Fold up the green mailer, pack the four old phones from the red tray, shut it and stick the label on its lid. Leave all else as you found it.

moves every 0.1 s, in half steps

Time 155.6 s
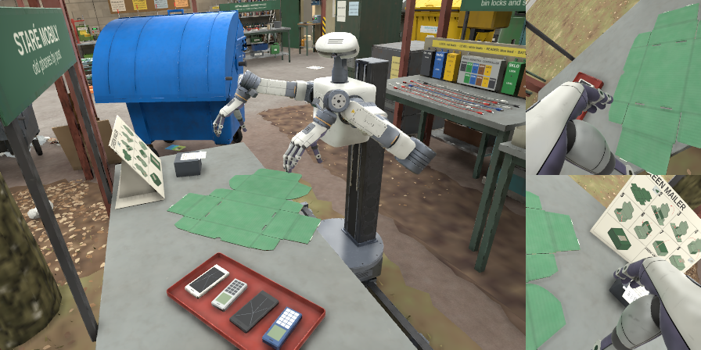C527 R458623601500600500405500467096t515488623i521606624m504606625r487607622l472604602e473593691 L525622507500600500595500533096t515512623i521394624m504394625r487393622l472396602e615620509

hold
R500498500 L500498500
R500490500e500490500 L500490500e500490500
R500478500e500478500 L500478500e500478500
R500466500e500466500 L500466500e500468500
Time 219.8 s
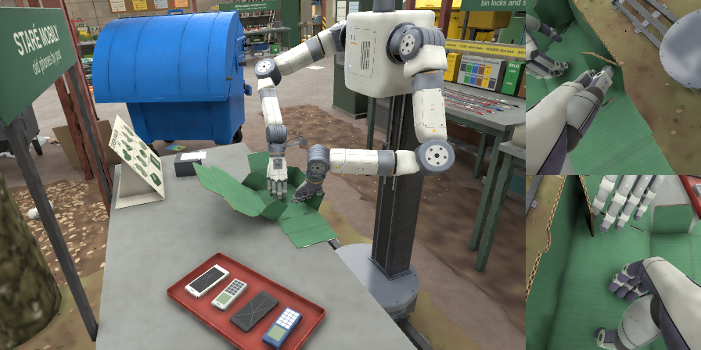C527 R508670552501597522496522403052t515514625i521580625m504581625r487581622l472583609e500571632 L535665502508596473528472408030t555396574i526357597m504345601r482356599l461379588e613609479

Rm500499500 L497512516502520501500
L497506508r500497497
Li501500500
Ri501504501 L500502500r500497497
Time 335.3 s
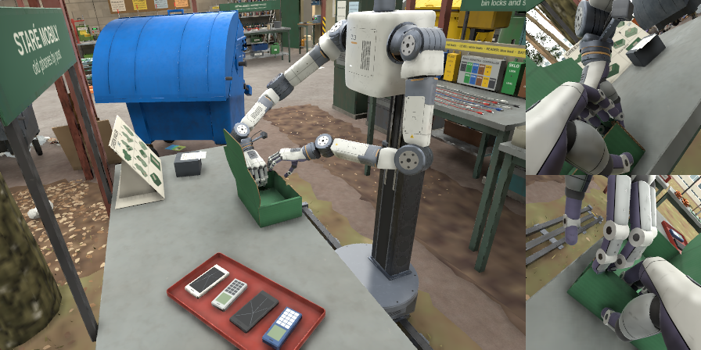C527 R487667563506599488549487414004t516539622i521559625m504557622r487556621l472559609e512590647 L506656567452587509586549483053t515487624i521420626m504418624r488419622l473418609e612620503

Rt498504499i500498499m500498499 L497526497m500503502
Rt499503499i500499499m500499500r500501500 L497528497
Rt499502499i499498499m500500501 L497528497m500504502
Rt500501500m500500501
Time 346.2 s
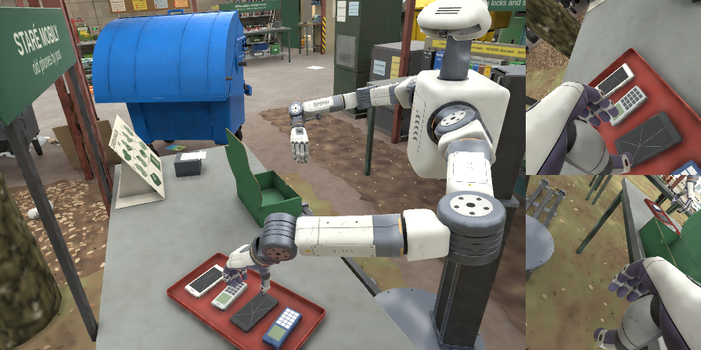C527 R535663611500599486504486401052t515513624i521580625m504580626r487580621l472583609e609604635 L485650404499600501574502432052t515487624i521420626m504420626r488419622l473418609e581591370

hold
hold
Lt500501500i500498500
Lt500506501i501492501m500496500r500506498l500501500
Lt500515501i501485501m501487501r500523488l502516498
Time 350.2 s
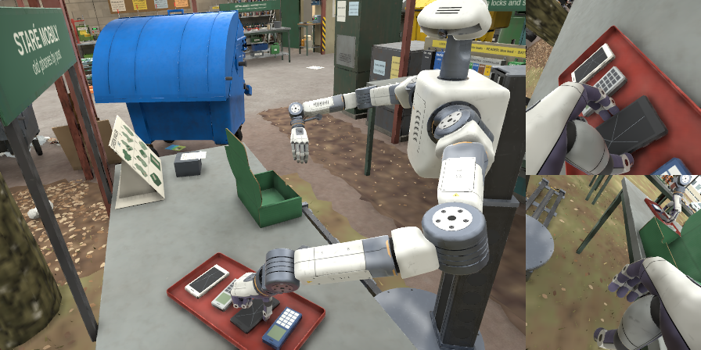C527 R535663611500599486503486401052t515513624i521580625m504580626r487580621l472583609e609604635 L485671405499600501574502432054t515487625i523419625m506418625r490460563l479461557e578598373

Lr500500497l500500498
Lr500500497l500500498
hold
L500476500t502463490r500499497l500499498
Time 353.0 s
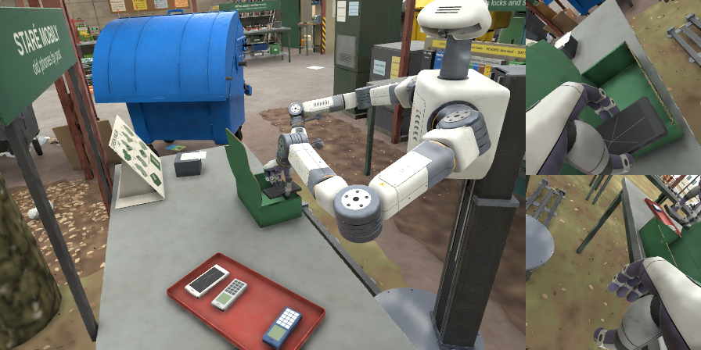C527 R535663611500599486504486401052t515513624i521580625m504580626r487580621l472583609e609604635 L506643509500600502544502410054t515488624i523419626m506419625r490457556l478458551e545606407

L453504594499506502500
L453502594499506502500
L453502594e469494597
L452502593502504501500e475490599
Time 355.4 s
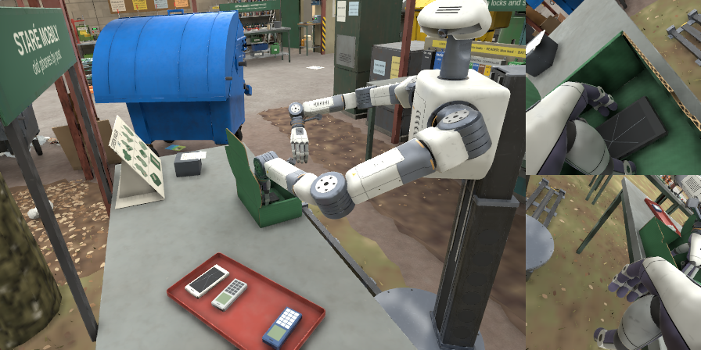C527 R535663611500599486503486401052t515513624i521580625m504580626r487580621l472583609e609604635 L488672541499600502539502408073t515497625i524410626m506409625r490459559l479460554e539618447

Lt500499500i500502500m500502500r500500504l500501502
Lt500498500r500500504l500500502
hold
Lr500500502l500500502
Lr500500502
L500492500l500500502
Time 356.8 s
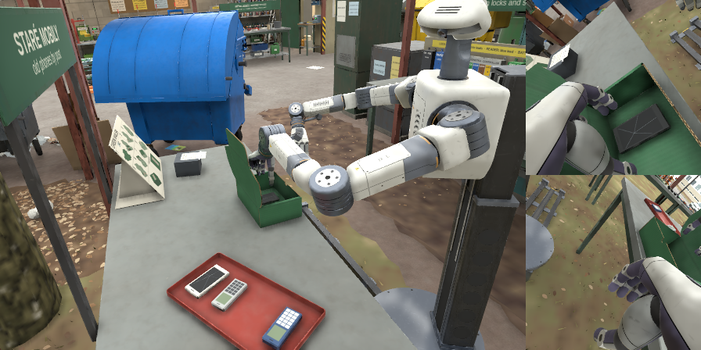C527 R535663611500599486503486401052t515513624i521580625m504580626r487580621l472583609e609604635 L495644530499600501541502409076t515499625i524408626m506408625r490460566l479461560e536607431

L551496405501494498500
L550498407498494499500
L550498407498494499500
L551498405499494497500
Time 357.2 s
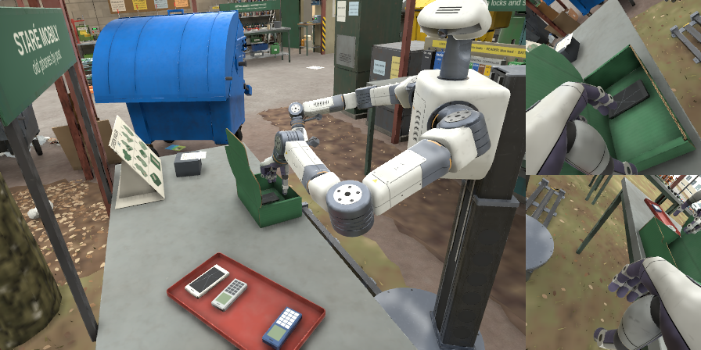C527 R535663611500599486503486401052t515513624i521580625m504580626r487580621l472583609e609604635 L505643510499600501545502411077t515499625i524408626m506407625r490460566l479461560e543606410

L552498403499496497500
L549496405501496498500
L547498406501494498500
L543498405499492497500
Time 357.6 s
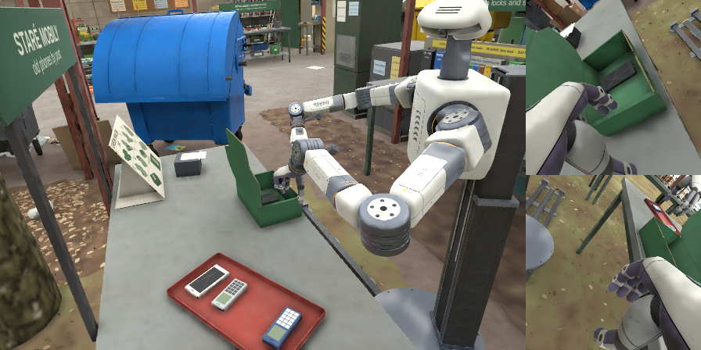C527 R535663611500599486503486401052t515513624i521580625m504580626r487580621l472583609e609604635 L516642490499600502549502413077t515499625i524408626m506407625r490460566l479461560e556603391

L522500402498492499500
L495504401498492499500e569462433
L462510413500490500500e548468457
L433514425501488498500
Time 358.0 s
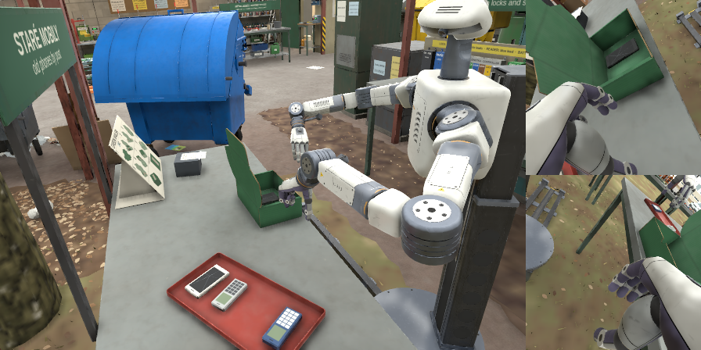C527 R535663611500599486503486401052t515513624i521580625m504580626r487580621l472583609e609604635 L518642472499600501554501416077t515499625i524408626m506407625r490460566l479461560e570596377

L415516440501488498500
L406516447500488500500
L407516452499490502500
L407516452499490502500
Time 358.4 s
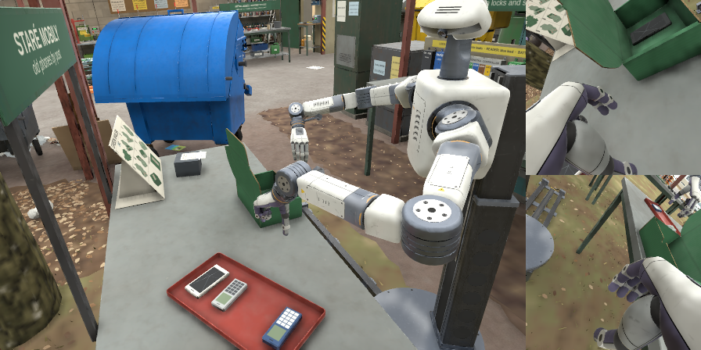C527 R535663611500599486503486401052t515513624i521580625m504580626r487580621l472583609e609604635 L498646457500600501561501421077t515499625i524408626m506407625r490460566l479461560e568597378

L407516452500488500500
L407516452500488500500
L408516452499490502500
L408516452499490502500
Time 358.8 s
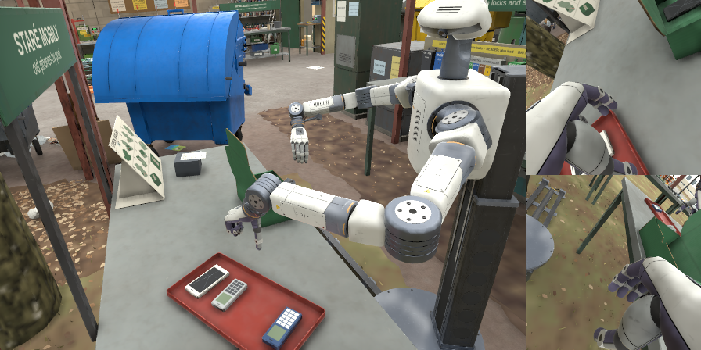C527 R535663611500599486504486401052t515513624i521580625m504580626r487580621l472583609e609604635 L480649448500600502567501426077t515499625i524408626m506407625r490460566l479461560e562600384

L407516452499488502500
L405516451499488502500e454504548
L407516450499488502500
L412514454499490502500
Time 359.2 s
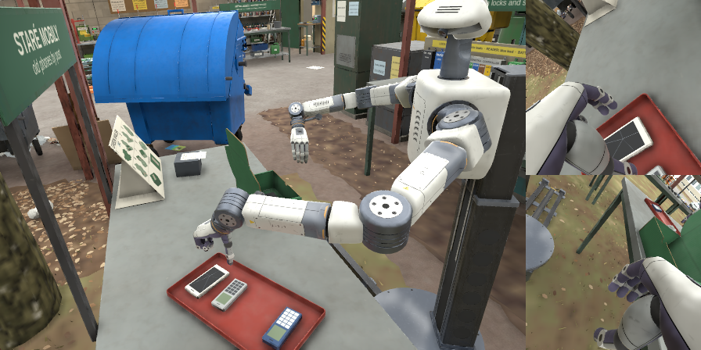C527 R535663611500599486504486401052t515513624i521580625m504580626r487580621l472583609e609604635 L458653436499600502573502432077t515499625i524408626m506407625r490460566l479461560e552602394

L446510471
hold
L499498497497498501500
hold
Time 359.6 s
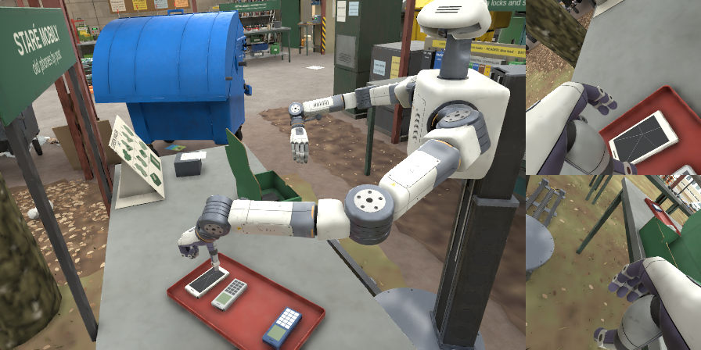C527 R535663611500599486503486401052t515513624i521580625m504580626r487580621l472583609e609604635 L451654433499600502575502434077t515499625i524408626m506407625r490460566l479461560e548602400

hold
L499542502
L501582503t501495500i500502500m500503500l500500499
L501588503t501500500i500499500m501500500
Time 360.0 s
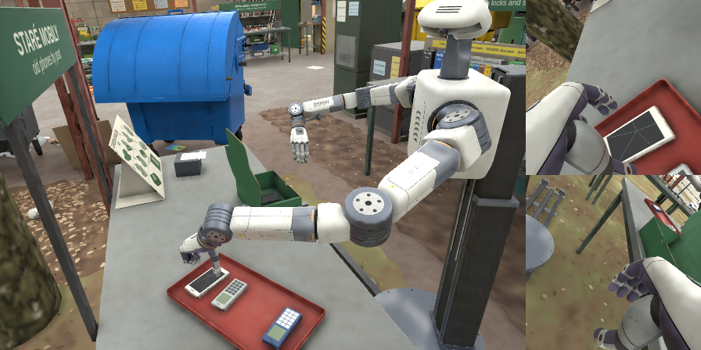C527 R535663611500599486503486401052t515513624i521580625m504580626r487580621l472583609e609604635 L451660433499600501575501434077t515499625i524408626m506407625r490460566l479461560e548606402

L500566500t500494500i500503500m500503499r500500499
L500534500t500502500i501500500m500499500r500499500
Li500500499
Li500499500r500500501l500500501
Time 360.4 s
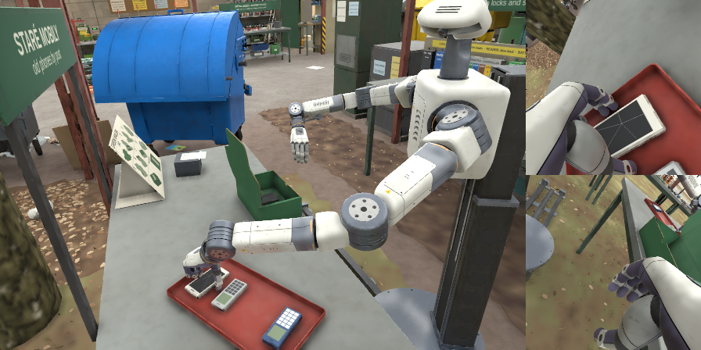C527 R535663611500599486504486401052t515513624i521580625m504580626r487580621l472583609e609604635 L451671433499600501575502434073t515497625i524409625m506409625r490460566l478461559e548610404

Lt500496500i500505500m500505500
Lt500496500i500506500m500505500
Lm500505500
Lt500497500i500505500m500505500
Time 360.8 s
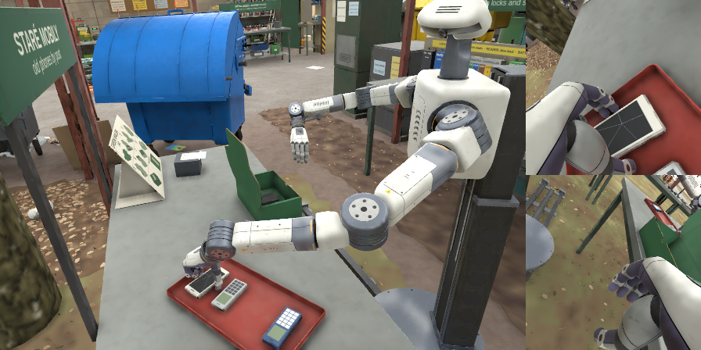C527 R535663611500599486503486401052t515513624i521580625m504580626r487580621l472583609e609604635 L451671433499600501575501434067t515495625i524413625m506413625r490460566l478461560e548610404

Lt500496500i500506500m500505500
Lm500505500
Lt500496500i500505500m500505500
Lt500496500i500505500m500505500
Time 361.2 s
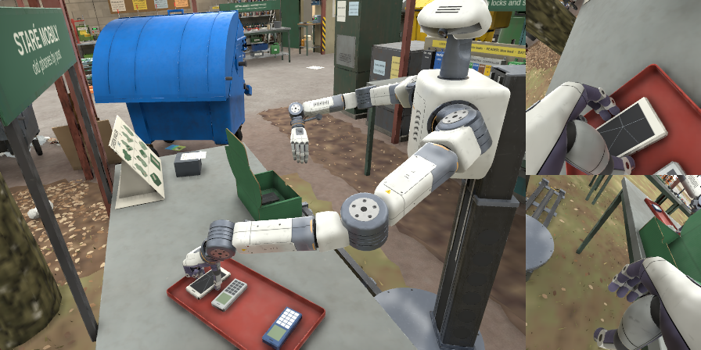C527 R535663611500599486503486401052t515513624i521580625m504580626r487580621l472583609e609604635 L451671433499600501575501434057t515491625i524419625m506419626r490460566l478461560e548610404

Lt500501500i500501500m500505500
Lt500494500i500503500m500503499l501500499
Lt501479498i499509499m500508498r500500497l501499498
Lt502465494i498515498m500514496l501500497
Lt503463492i498517497m500516495r500500497l501500497
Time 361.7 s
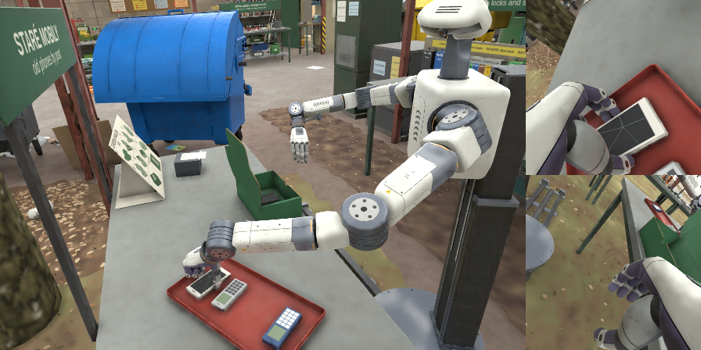C527 R535663611500599486503486401052t515513624i521580625m504580626r487580621l472583609e609604635 L451671433499600501575501434053t515489625i524421625m506421625r490460565l479461559e548610404

Lt503463490i498520496m499519494r500500497l501500497
Lt503463491r500500497
Lr500500497l500500498
Lr500500497l500500498
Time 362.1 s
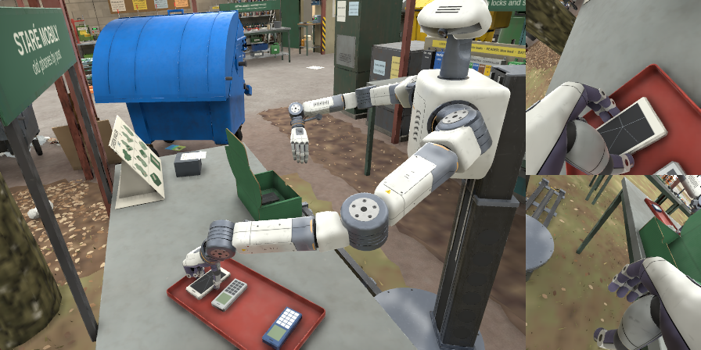C527 R535663611500599486503486401052t515513624i521580625m504580626r487580621l472583609e609604635 L451671433499600501575501434052t515488625i523421625m506421625r491460561l479461555e548610404

L499492502
L499456502t502463491i499520496m500519495r500499497l500499498
L506416502
L526404511500502500500e519458449
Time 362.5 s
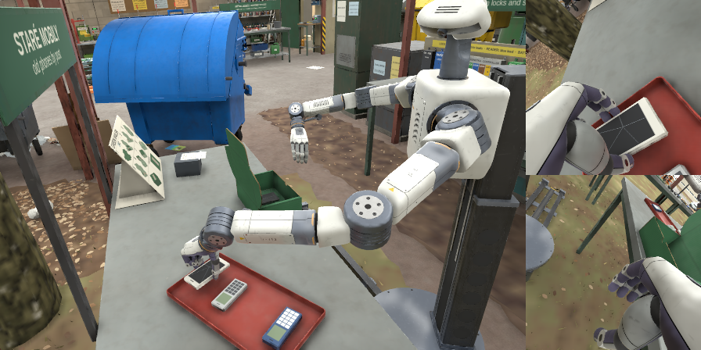C527 R535663611500599486503486401052t515513624i521580625m504580626r487580621l472583609e609604635 L452660433499600501575502434052t515488625i524422625m506421625r491459557l479460552e549606401

L551418525500506500500r499499499l500499499e532464441
L574446538500510500500e541478440
L590472547503510499500e546486444
L597486550503512499500r500499499l500499499
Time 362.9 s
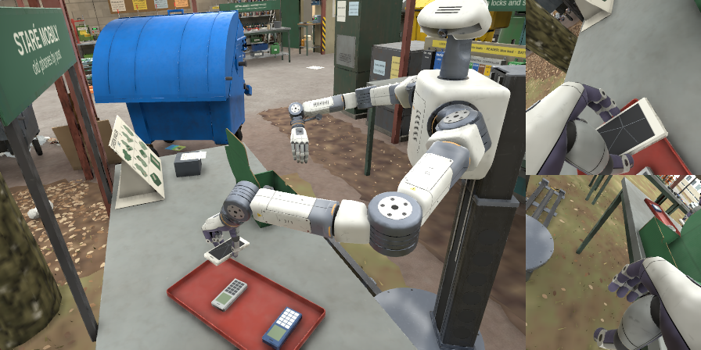C527 R535663611500599486503486401052t515513624i521580625m504580626r487580621l472583609e609604635 L468650442499600501571502429052t515488625i524422625m506421625r490459557l478459552e557601389

L597486552501512498500
L597486552501512498500
L597484552500512500500
L597486552500512500500
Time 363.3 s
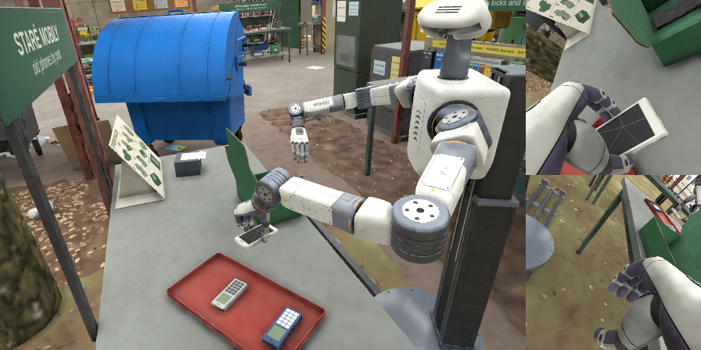C527 R535663611500599486503486401052t515513624i521580625m504580626r487580621l472583609e609604635 L486647451498600501565502424052t515488625i524422625m506421625r490458556l478458551e565598381

L597486552501512498500
L597486552501510498500
L593484550501510498500
L591484556501512498500
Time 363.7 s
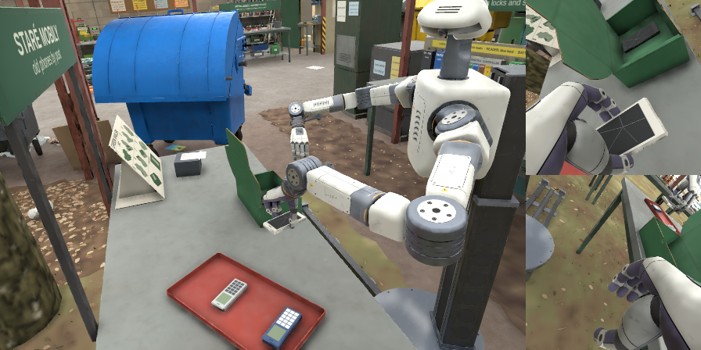C527 R535663611500599486503486401052t515513624i521580625m504580626r487580621l472583609e609604635 L509644464499600501558502419052t515488625i524422625m506421625r490458556l478458551e570596377

L582486564501514498500
L559490581500514500500e466512525
L529494596500512500500e439520549
L493498601501512498500
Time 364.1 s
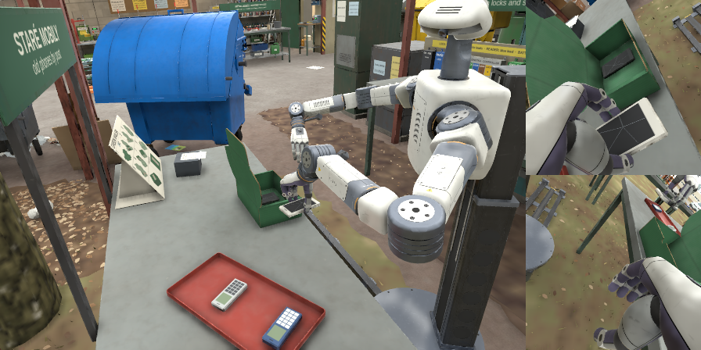C527 R535663611500599486504486401052t515513624i521580625m504580626r487580621l472583609e609604635 L519642482499600501550502413052t515488625i524422625m506421625r490458556l478458551e564599382

L466502600501510498500
L452504598500510500500
L448506597502508501500
L447504594502508501500
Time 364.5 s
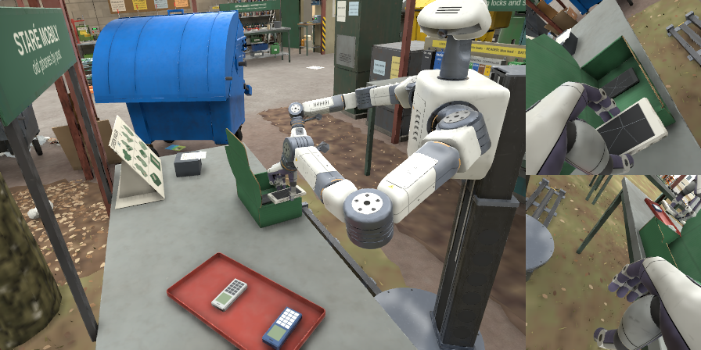C527 R535663611500599486504486401052t515513624i521580625m504580626r487580621l472583609e609604635 L509643502500600502544502410052t515488625i524422625m506421625r490458556l478458551e548605400

L447504596500508500500
L447504596499508502500
L448504590501508503500
L469502555
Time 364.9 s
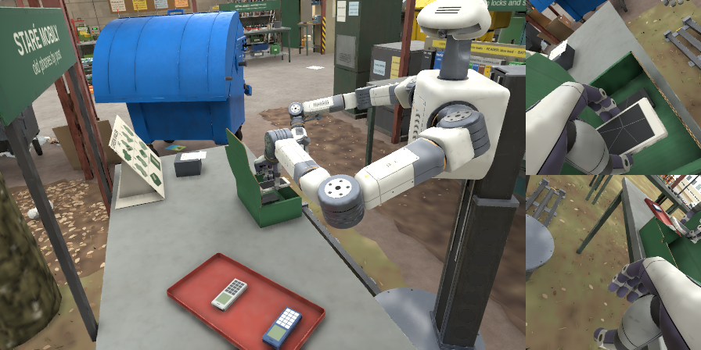C527 R535663611500599486503486401052t515513624i521580625m504580626r487580621l472583609e609604635 L498644522500600501539501408052t515488625i524422625m506421625r490458556l478458551e538607421

L489500520
hold
hold
hold
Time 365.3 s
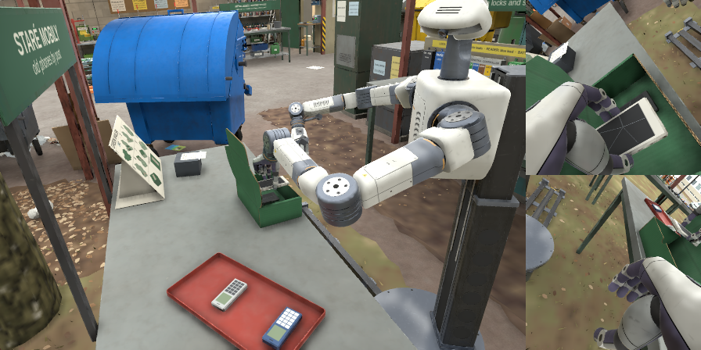C527 R535663611500599486504486401052t515513624i521580625m504580626r487580621l472583609e609604635 L498644522499600502539502408052t515488625i524422625m506421625r490458556l478458551e538607424

hold
L495544496
L492586493e513532498
L494610494e516540501
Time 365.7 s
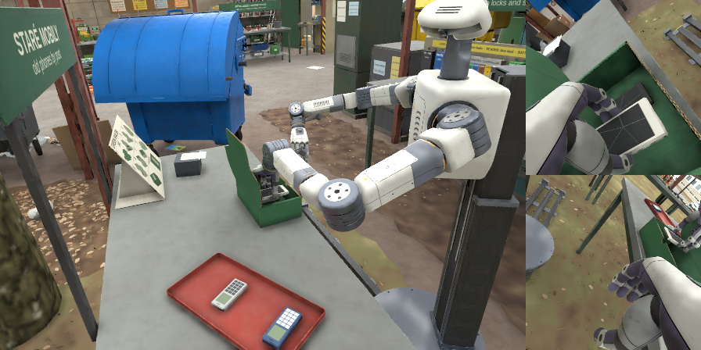C527 R535663611500599486503486401052t515513624i521580625m504580626r487580621l472583609e609604635 L497656522499600502539502408052t515488625i524422625m506421625r490458556l478458551e539610424

L496602499
L502582501
L502550501t502472495i499515498m500514497r500499500
L500524500t501490499i500505499m500505499
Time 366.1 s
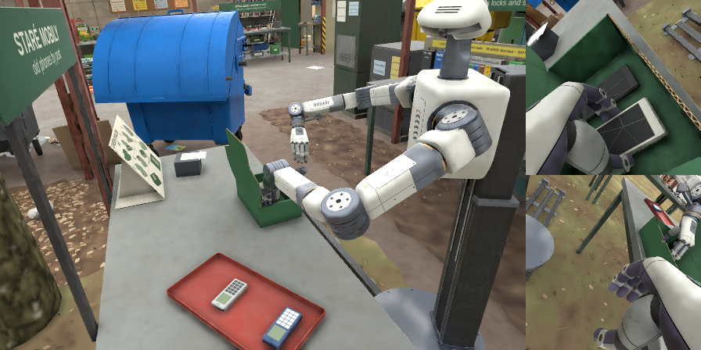C527 R535663611500599486503486401052t515513624i521580625m504580626r487580621l472583609e609604635 L497671521499600502539502408052t515488625i524422625m507421626r490458556l478458551e542618425

Lt500501500i500499500m500499500r500501500
Lt500503500i500497500m500497500r500501500
Lt500504500i500495500m500495500
Lt500508500i500490500m500490500r500501504l500502504
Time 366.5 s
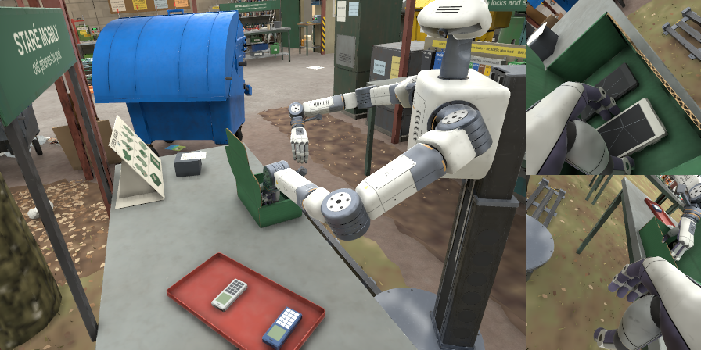C527 R535663611500599486503486401052t515513624i521580625m504580626r487580621l472583609e609604635 L496671522499600502539502408060t515493625i524417625m507417626r490458556l478458551e542618425

L501500498t500505500i499493500m500493500l500501503
Lt500502500r500501507l501502506
Lt500499500l500500503
Lt500498500r500500504l500500503
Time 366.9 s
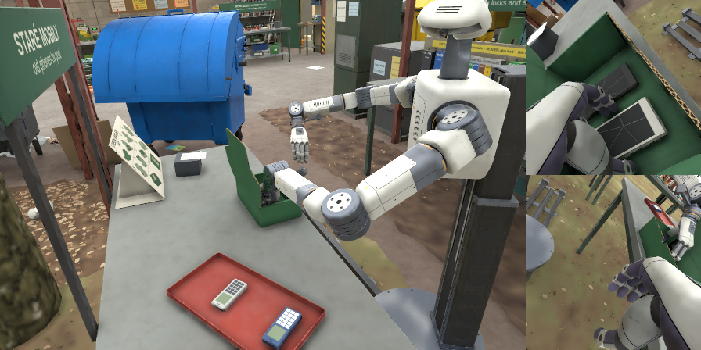C527 R535663611500599486503486401052t515513624i521580625m504580626r487580621l472583609e609604635 L497671521499600502539502408070t515496625i523412625m507411626r490460563l479460556e542618425

Ll500500502
Lr500500502
hold
L500492500l500500501
L500454500
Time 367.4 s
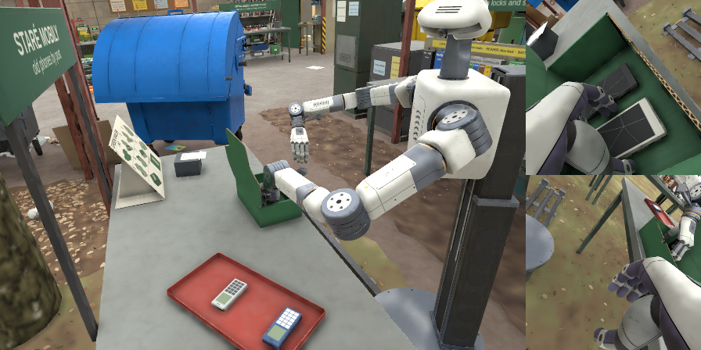C527 R535663611500599486503486401052t515513624i521580625m504580626r487580621l472583609e609604635 L497671521499600502539502408069t515495625i523412625m507411626r490460566l478460558e542618425

L500412500
L501390498l501501501
L508394490
L524420462498496499500t500495500i500503500m500503499l501500500e500462456
